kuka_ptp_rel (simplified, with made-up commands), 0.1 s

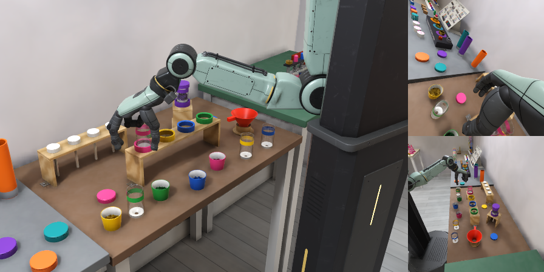R joints -53 -11 118 -3 -70 3, 325 341 186, 1 0 -100, 65 76 0, 77, tips 19 8 149, 31 104 150, 8 105 150, -13 49 80. Torso joints 825. Camera -603 738 733, 74 -49 -47, -54 -84 2

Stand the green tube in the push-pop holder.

PTP_REL {A1 -3.00, A2 -0.15, A3 -2.59, A4 -2.11, A5 2.45, A6 3.54}
